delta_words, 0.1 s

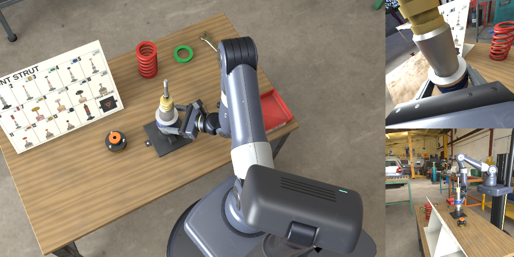R -33 1431 650, -89 38 27, 29 0 96, 74. Base. Camera 1584, 3 92 39, 100 -4 0

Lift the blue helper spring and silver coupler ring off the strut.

R up 4 tipaway 0 close 5
